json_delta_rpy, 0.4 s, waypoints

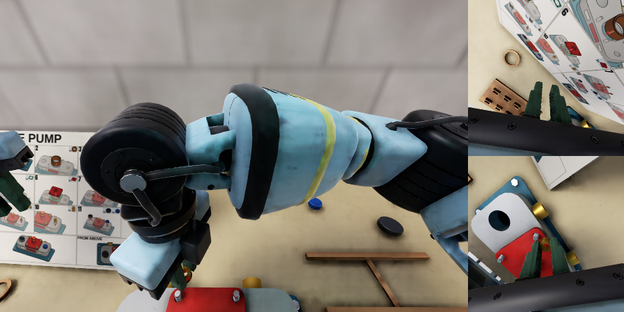R 363 75 130, 0 0 -100, 93 -36 0, 16. L 441 386 186, 1 0 -100, 50 -87 0, 14. Base. Camera 235 0 408, 86 0 -51, 0 -100 0

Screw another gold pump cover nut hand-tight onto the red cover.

{"right": {"position": {"x": -16.2, "y": 12.2, "z": 1.3}, "rotation": {"roll": 0.2, "pitch": 0.2, "yaw": 6.0}, "grip": 0.00}, "left": {"position": {"x": 0.1, "y": -0.2, "z": 0.0}}, "base": {"forward": -0.1, "left": 0.0, "turn_left": 0.0}}
